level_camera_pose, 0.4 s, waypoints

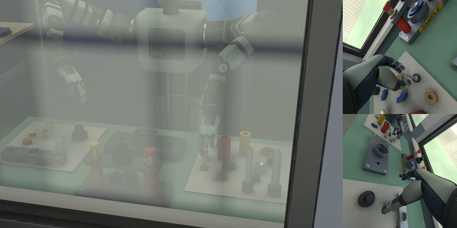R -341 671 1616, 0 100 0, 65 0 -76, 81, tips 13 -11 103, 20 89 104, 5 90 105, -8 34 55. L 103 772 1408, 0 100 0, 23 0 97, 29, tips 13 -18 104, 20 -59 106, 5 -61 105, -8 -34 56. Base. Camera 844, 0 42 91, 100 1 0
R415668654500600500565500424081t500500500i500500500m500500500r500500500 L526693602500600500523500597029t500500500i500500500m500500500r500500500 B500500500

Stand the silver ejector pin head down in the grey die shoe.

L526698602500600499524501597015t500494500i500510500m500508500
